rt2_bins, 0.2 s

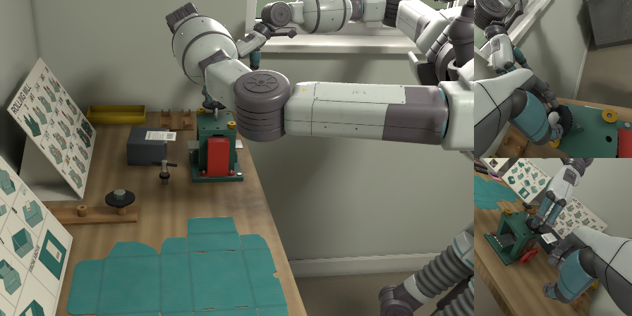R 649 -423 197, 11 9 -99, 76 63 14, 37, tips 21 29 153, 33 87 154, 9 86 154. L 700 -257 209, 2 5 -100, 56 83 5, 35, tips 21 -29 153, 34 -85 154, 8 -85 154. Base. Camera 503 1159 758, 8 -88 -47, -99 -11 5

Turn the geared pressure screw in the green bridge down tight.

0 128 128 128 128 128 128 175 128 128 128 128 128 128 128 128 128 129 128 127 128 128 179 163 128 128 128 128 127 128 128 128 128 128 128 128
